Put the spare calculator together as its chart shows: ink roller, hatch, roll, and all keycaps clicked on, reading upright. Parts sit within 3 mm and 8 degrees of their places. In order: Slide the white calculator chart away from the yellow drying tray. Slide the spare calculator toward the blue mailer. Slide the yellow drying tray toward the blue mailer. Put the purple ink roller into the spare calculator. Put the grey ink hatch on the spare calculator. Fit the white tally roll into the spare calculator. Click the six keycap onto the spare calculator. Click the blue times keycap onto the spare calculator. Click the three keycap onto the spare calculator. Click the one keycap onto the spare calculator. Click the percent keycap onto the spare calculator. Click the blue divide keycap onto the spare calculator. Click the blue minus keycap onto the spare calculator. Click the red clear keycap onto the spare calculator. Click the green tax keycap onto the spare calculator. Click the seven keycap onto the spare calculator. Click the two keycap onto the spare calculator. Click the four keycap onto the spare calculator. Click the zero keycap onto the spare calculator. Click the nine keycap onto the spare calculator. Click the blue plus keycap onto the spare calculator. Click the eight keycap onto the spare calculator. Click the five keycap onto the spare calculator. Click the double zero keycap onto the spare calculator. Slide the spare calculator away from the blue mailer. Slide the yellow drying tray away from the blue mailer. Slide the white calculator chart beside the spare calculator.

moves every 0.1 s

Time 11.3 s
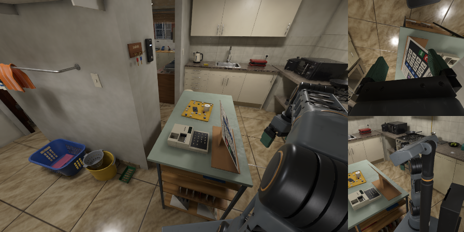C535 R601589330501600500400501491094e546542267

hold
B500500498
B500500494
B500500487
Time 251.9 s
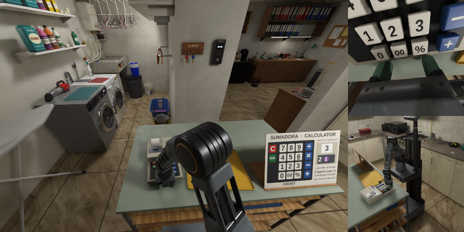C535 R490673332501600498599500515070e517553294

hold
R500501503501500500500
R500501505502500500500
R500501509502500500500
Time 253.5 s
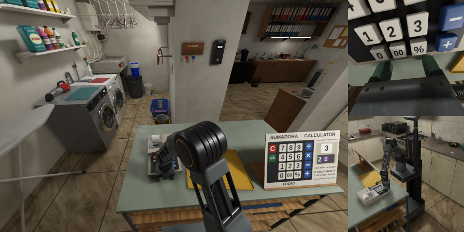C535 R490673342500600499599500515071e516556300

hold
hold
R500502501
hold
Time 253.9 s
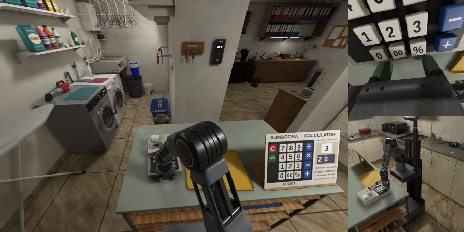C535 R490673341500600498599500516070e516556299

R499501501
R499501503501500499500
R498500505
R498500508501500500500
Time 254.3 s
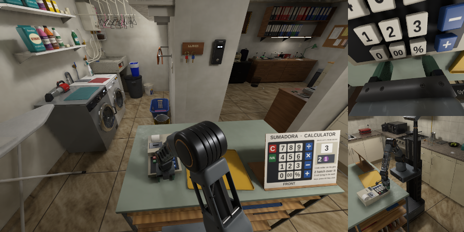C535 R490673342500600499599500515070e516556299

R497499511502500500500
R497498514
R497498518
R496498520
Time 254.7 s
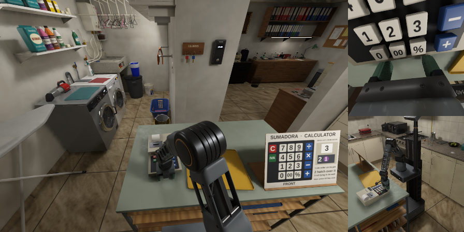C535 R490672344501600499599499515070e516556300

R495498522
R495499522
R496499522
R495499525
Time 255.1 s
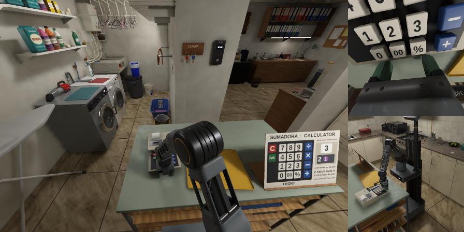C535 R489672349501600499599499516070e516558303

R494499527
R494499527
R495499527
R496499522
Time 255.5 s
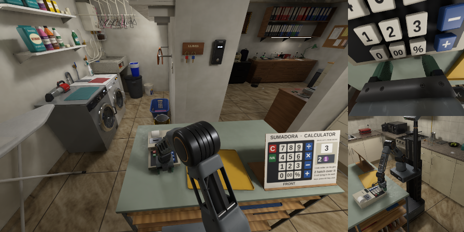C535 R488672354501600499599499516070e515560306

R495499525
R495499527
R495499526
R495499527
